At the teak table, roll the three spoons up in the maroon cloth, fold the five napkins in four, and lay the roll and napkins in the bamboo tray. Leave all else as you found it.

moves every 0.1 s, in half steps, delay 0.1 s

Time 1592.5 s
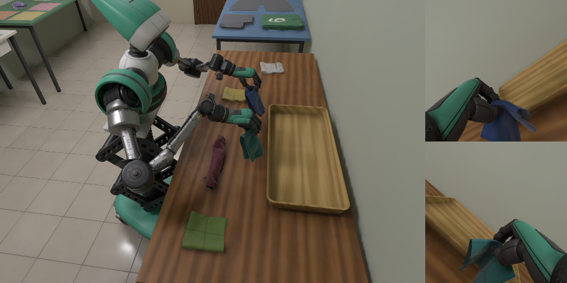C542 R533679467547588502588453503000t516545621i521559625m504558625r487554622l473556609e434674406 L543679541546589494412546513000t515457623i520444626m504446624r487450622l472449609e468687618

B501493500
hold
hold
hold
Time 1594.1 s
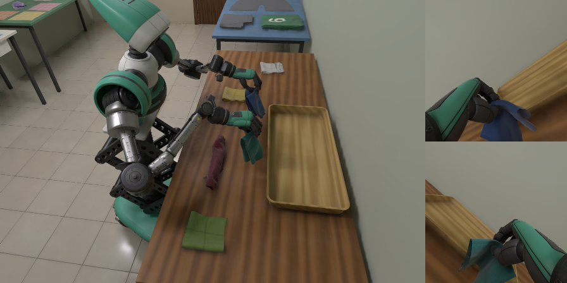C542 R533679465547588502588453504000t516545621i521559625m504558625r487554622l473556609e434674403 L544679538546589494412546513000t515457623i520444626m504446624r487450622l472449609e468687614

hold
hold
hold
hold
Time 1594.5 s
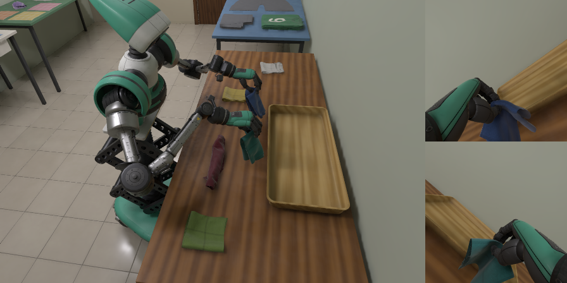C542 R533679465547588502588453504000t516545621i521559625m504558625r487554622l473556609e434674403 L544679538546589494412546513000t515457623i520444626m504446624r487450622l472449609e468687614

hold
hold
hold
hold
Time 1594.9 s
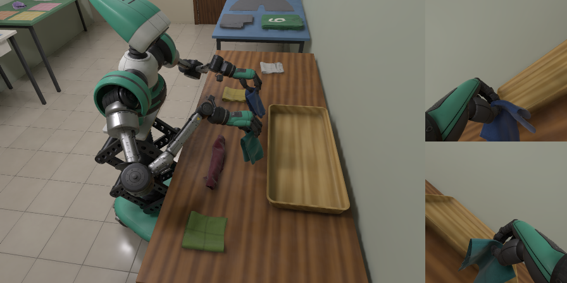C542 R533679465547588502588453504000t516545621i521559625m504558625r487554622l473556609e434674403 L544679538546589494412546513000t515457623i520444626m504446624r487450622l472449609e468687614

hold
hold
hold
R506498499 L506498499
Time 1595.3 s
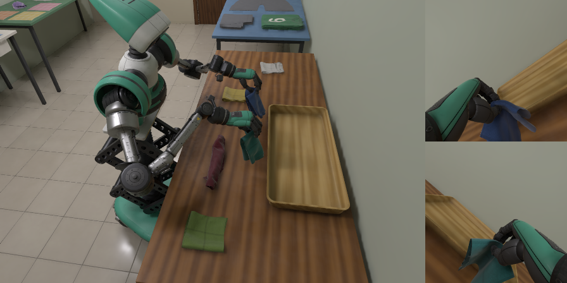C542 R533679465547588502588453504000t516545621i521559625m504558625r487554622l473556609e434674403 L544679538546589494412546513000t515457623i520444626m504446624r487450622l472449609e468687614

R513496500499500503500t500508497i500491497 L513496500501500502500t502488495i500511496m500503499
R524494499500500504500t500505498i500493498m500497499 L526494498500500504500t501490496i500510496
R535494498499502507500t500504499 L535494498501502506500t501492497i500509497m500502499
R547492496500502509500t500503499i500494498 L546492496500502509500t501493497i499508497
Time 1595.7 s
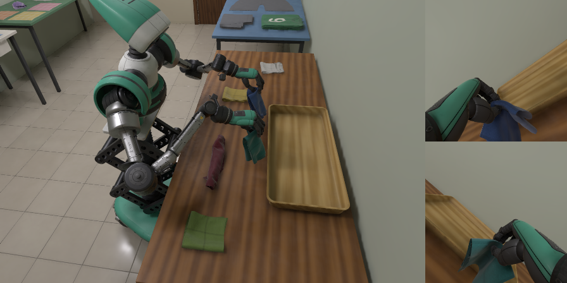C542 R536678465545589502589455503000t516544621i521559625m504558625r487554622l473556609e437674404 L547678538544590494411544513000t515457623i521445626m504446625r487450622l472449609e470687612

R555490496498502510500t500502499 L554492495500502509500t501493498
R559488496499502512500t500503499r500499500 L560490494501500511500t501494498
R561488495499502512500t500502500i499496499 L562490493501502511500i499507498m500501500
R561490495501502511500m500499499 L563490494501502511500
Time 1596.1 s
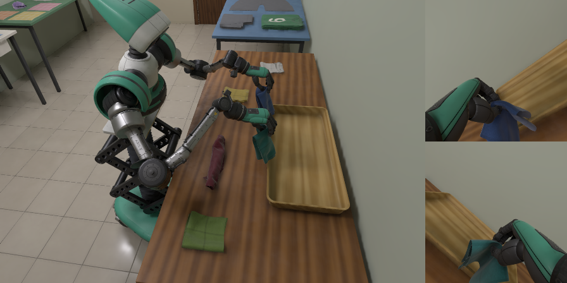C542 R547677464538593501593462502000t516543622i521558625m504558625r487554622l473556609e447675409 L558677537537593494408537514000t515458623i521445626m504446624r487450622l472449609e476685607

R560490494501502511500 L561492495501502511500t501495499
R556492495498500510500i500496499m500499500l500499500 L556492495502500508500r500501500
R552494495498500510500 L552494495502500508500t501494498
R548498497500500509500 L547498496502500508500l500501500
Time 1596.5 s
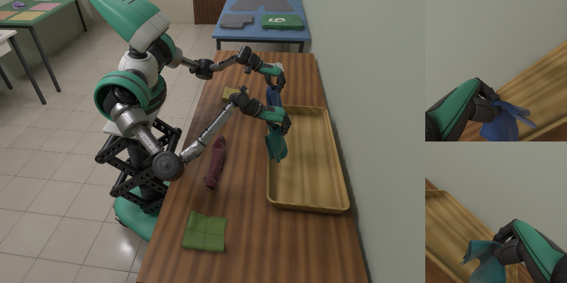C542 R559675463530595500595470502000t516542623i521557625m504558625r487553622l473555609e458673415 L570675536530595495406530515000t515458623i521445626m504446625r487451622l472449609e484680600

R547500496500500509500t500504499m500498500r500499500 L547502496500500509500m500502499
R547506496499500507500 L546506494499500507500
R549510495499500507500 L549508495501500506500
R547512496499500507500i500496499m500498499l500499500 L549512495502500508500
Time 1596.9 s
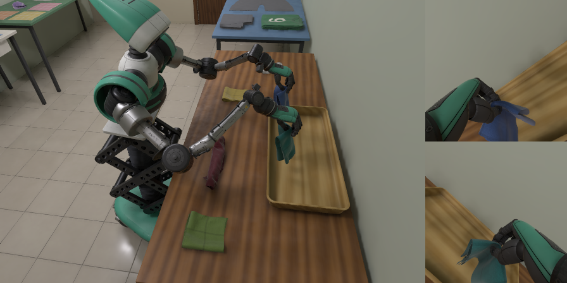C542 R568676462524597500597476502000t516542623i521557625m504557625r487553622l473555609e466670421 L579676535524597496404524516000t515458623i521445626m503446625r487451622l472450609e489676594

R547512496500500509500r500499500 L547512496502500508500
R546512496500502509500 L546514496502500508500
R543512496499502507500m501498499 L541514497502500508500
R537510497498500505500 L537512497501500506500
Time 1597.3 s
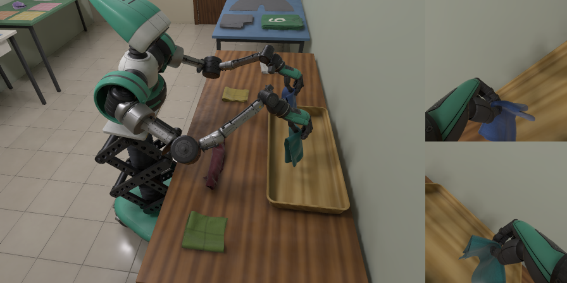C542 R578679461517599501599483501000t516542623i521557625m504557625r487552622l472554609e472666428 L589679534518598497403518516000t515458623i521445626m503446625r487451622l472450609e494672588

R529510496500500504500 L530510498500498504500
R521506498 L521506498
R512506498499500503500 L512504498501500502500
R506502499 L506502499
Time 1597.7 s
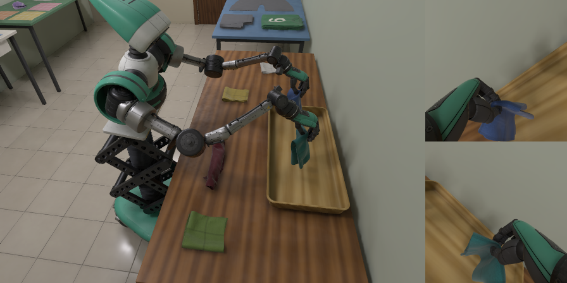C542 R583681460514599501599486501000t516542623i521557625m504557625r487552622l472554609e476663433 L594681534514599497402514516000t515458623i521445626m503446625r487451622l472450609e496668582

hold
R500498500
hold
hold
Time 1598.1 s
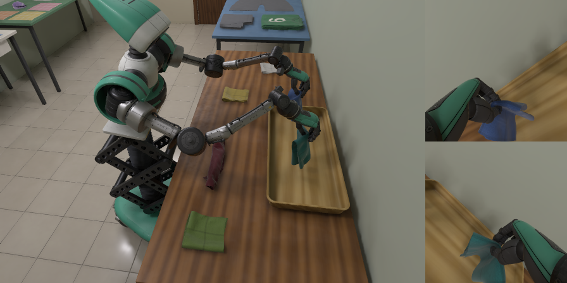C542 R584681460513599500599487502000t516542623i521557625m504557625r487552622l472554609e477662434 L595681534514599498402514516000t515458623i521445626m503446625r487451622l472450609e497667582

hold
hold
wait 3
R494502501 L494500501
R489504501 L489502501
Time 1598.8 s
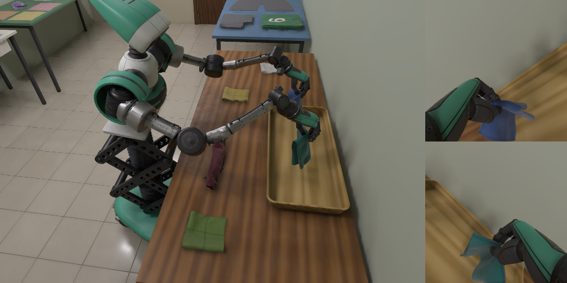C542 R584681460513599500599487502000t516542623i521557625m504557625r487552622l472554609e477662434 L595681534514599498402514516000t515458623i521445626m503446625r487451622l472450609e497667582

R481508503e489506483 L481508503501500502500
R475510504501500502500 L475510504
R469512505 L471514504500500504500
R464516505500500504500 L468516503
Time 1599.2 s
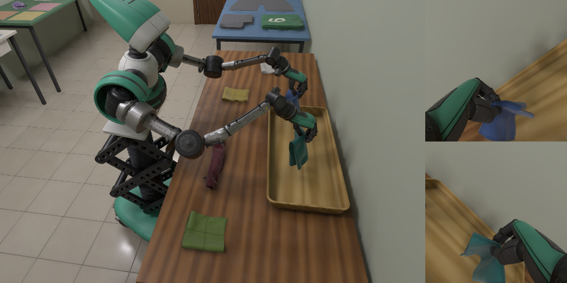C542 R581683461513599500599487502000t516542623i521557625m504557625r487552622l472554609e475664431 L591683534513599498402513516000t515458623i521445626m503446625r487451622l472450609e495669584

R466518504 L471518504500500504500e489516522
R471520504500500504500 L472518503e489514522
R477518503 L479518502
R486516503 L485518501501500502500
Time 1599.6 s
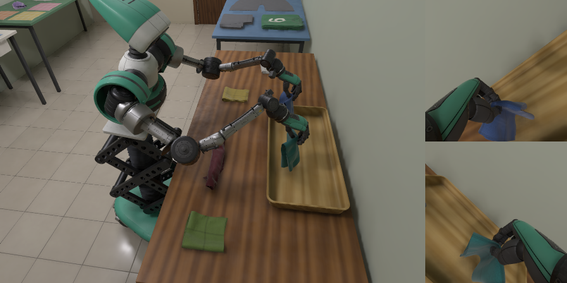C542 R574686462511599500599489501000t516542623i521557625m504557625r487552622l473554609e472668428 L586686535511599498402511516000t515458623i521445626m503446625r487451622l472450609e493673588

R494518501 L494518501
R502518499 L503516501
R506518499 L507518501
R511518499 L511518499
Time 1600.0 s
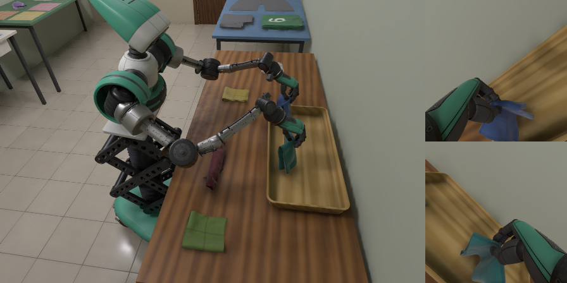C542 R573690462511599500599489501000t516542623i521557625m504557625r487552622l472554609e470669427 L584690535510599498402510516000t515458623i521445626m503446625r487451622l472450609e492675589

R512518498 L512518498
R514518497 L514518497
R515518499 L514518497
R515518499 L515518499
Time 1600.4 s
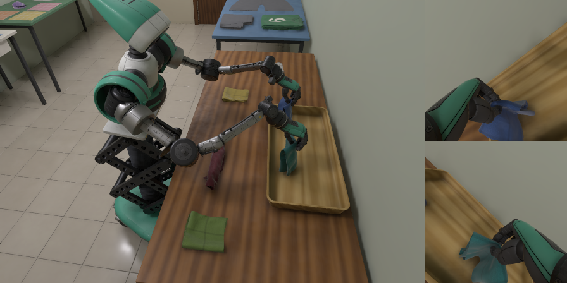C542 R575694462510599500599490501000t516542623i521557625m504557625r487552622l473554609e471670429 L586694535510599498402510516000t515458623i521445626m503446625r487451622l472450609e492675587

R519518497 L519518497
R521520496 L521520496
R526522498501500497500 L525522496499500498500
R528524497 L528524497498500496500
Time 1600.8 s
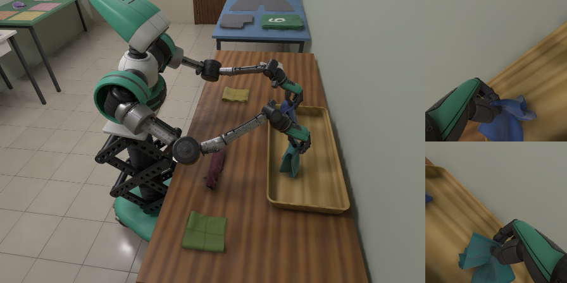C542 R579698461510599500599490501000t516542623i521557625m504557625r487552622l473554609e472670431 L590698534510599498402510516000t515458623i521445626m503446625r487451622l472450609e493675585

R530522498500500496500 L531526495
R531522495 L531524495500500496500
R529520496500500496500 L529520496
R525518496 L523516497500500496500
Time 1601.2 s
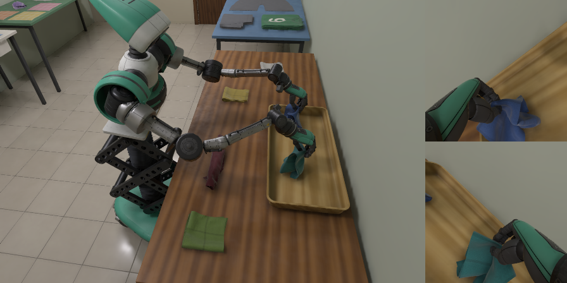C542 R585703460512599500599488502000t516542623i521557625m504557625r487552622l473554609e475669435 L596703533512599498402512516000t515458623i521445626m503446625r487451622l472450609e494673580

R517512498 L517512498
R512508498499500498500 L512508498
hold
hold
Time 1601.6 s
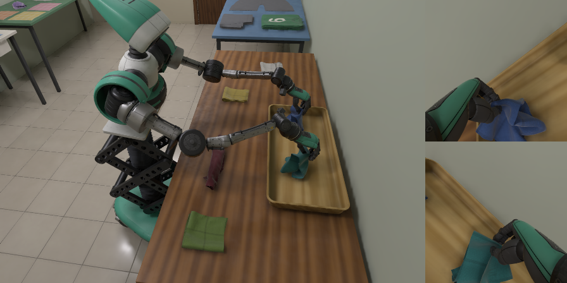C542 R589706460513599501599487502000t516542623i521557625m504557625r487552622l473554609e477668439 L601706533513599498402514516000t515458623i521445626m503446625r487451622l472450609e495671577

hold
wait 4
R503500501499500498500 L503500501499500498500
R506500503500502496500 L505502502
R512502505500502496500 L511504503500500496500
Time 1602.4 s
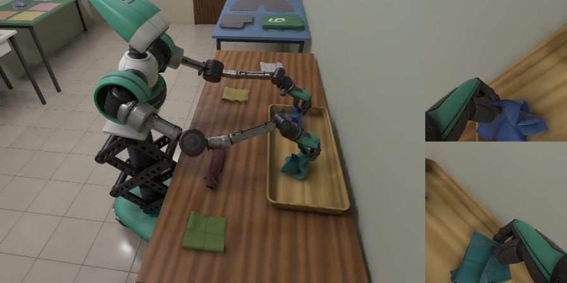C542 R590706460514599500599486502000t516542623i521557625m504557625r487552622l473554609e477668439 L601706533514599497402514516000t515458623i521445626m503446625r487451622l472450609e495671577

R515504508501502493500 L515504503500500491500
R520506508500502491500 L520506503499500489500
R523508509501502488500 L522508502499500489500
R525508509500502487500 L523506501498500488500
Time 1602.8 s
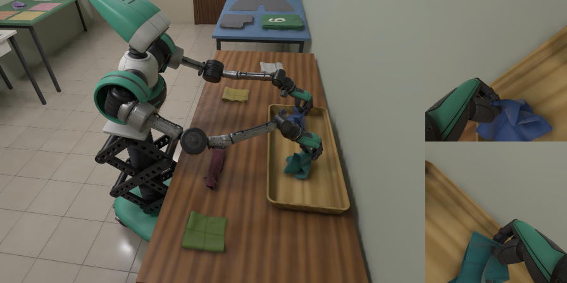C542 R593707461518598500598482500000t516542623i521557625m504557625r487552622l473554609e478668442 L604707534518598497403519516000t515458623i521445626m503446625r487451622l472450609e495671576

R523508510500502487500 L523508501498500488500
R523508509499502489500 L523510501496500488500
R522508507499502489500 L521508501497500490500
R522510507499502489500 L520510499499500489500
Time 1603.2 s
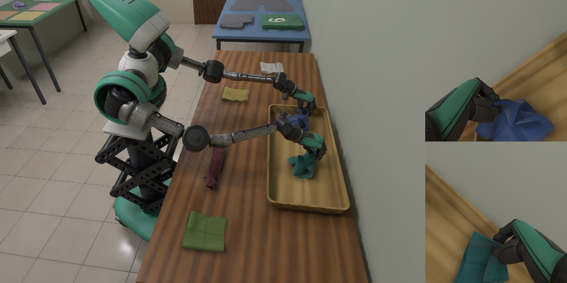C542 R598709463526597500596474499000t516542623i521557625m504557625r487552622l473554609e479668446 L609709534526596495405526516000t515458623i521445626m503446625r487451622l472450609e496671574

R521512505501502488500 L520512499499500489500
R520514503501502488500 L519514497498500488500
R520514503501502488500 L520514499498500488500
R518514504499502489500 L517516498499500489500
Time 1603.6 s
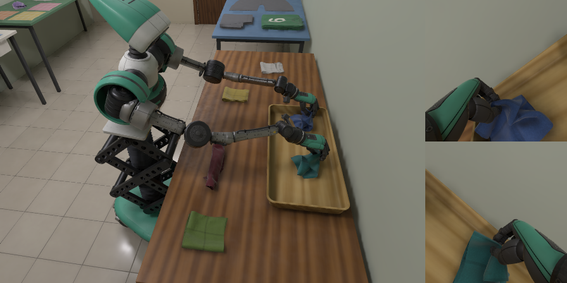C542 R603711464533594499594467497000t516542623i521557625m504557625r487552622l473554609e481667450 L614711534533594494407533515000t515458623i521445626m503446625r487451622l472450609e496669571

R515512503499502489500 L515514499497500490500
R512510501498502492500 L510510497498500492500
R507508501499500494500 L508506498
L504502500501498497500
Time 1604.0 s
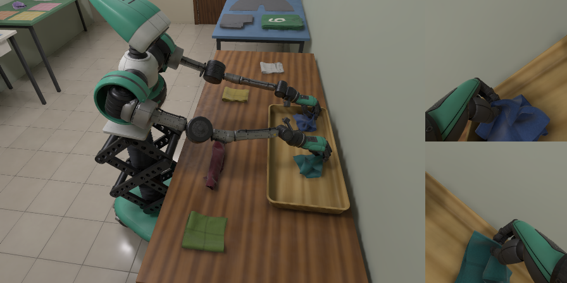C542 R606714464539592498592461496000t516542623i521557625m504557625r487552622l473554609e482666455 L617714533539592493409540515000t515458623i521445626m503446625r487451622l472450609e497668568

hold
hold
hold
hold
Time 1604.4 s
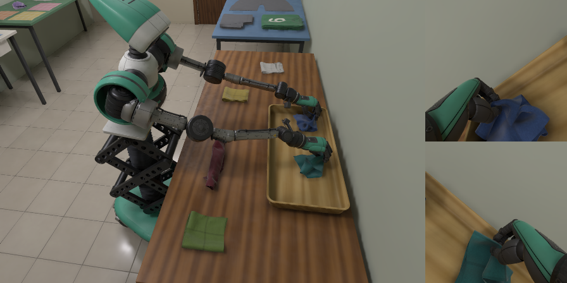C542 R607715464541591498591459497000t516542623i521557625m504557625r487552622l473554609e482666456 L618715533540591494410541514000t515458623i521445626m503446625r487451622l472450609e497667566

R500502500 L497502499
R498504501501502502500 L497504499501500502500
R498506501 L497508499499500503500
R497506499499502503500 L497506499499500503500
R496506497 L497506499
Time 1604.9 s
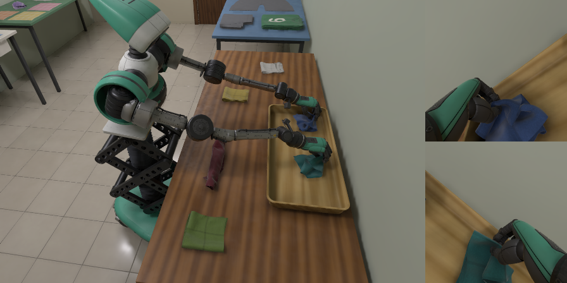C542 R607715464540592498592460496000t516542623i521557625m504557625r487552622l473554609e482666457 L617716533539592494409540514000t515458623i521445626m503446625r487451622l472450609e497666566

R497506499499500503500 L497506499501500502500
R496508500500500504500 L495506498502500504500
R498506501 L496506497
R500502500500502500500t499502499r500501500l500501500 L499504498500500500500t500497499i500505498m501500500r500498500l500498500
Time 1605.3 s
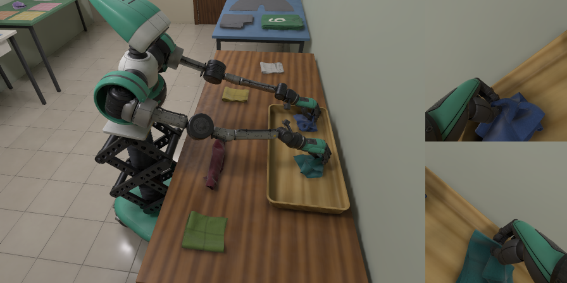C542 R606717464538592498592462496000t516542623i521557625m504557625r487552622l473554609e483665458 L617717533538592494409538515000t515458623i521445626m503446625r487451622l472450609e497666565

R502498499501502497500t499496501i500499500m500501500r500505500l500505500 L502498499t500502500i500501499m501498500r500494500l500494500
R502496499500500496500t499493501i500501500m500502500r500507500l500506500 L502496499498500496500t500507501i500497499m500495500r500489500l500491500
R504496500t499493501i500503500m500503500r500507500l500506500 L504496498t500506501i500498499m500497500r500493500l500493500
R504496500500500496500t500493500i500505500m500504500r500506500l500506500 L504498500498500496500t500508501i500494500m500494501r500492500l500493500
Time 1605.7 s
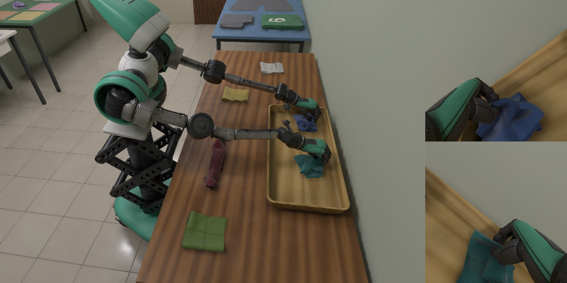C542 R606717464539592498592461495003t515539624i521557625m504557625r487556622l473558609e483665458 L617717532538592494409539515001t515460623i521445625m504444625r487446622l472445609e497666564

Rt500497500i500503500m500502500r500503500l500504500 L504496500500500496500t500504500i500496500m500497500r500497500
R501500497500500496500t500495500i500504500m500504500r500504500l500505500 L503500501500500496500t500505500i500494500m500495500r500495500l500494500
R504496500 L504496498t500502500i500498500m500498500r500498500l500497500
R504496500500500496500t500495500i500504500m500505500r500505500l500505500 L504496498500500496500t500505500i500495500m500495500r500495500l500495500
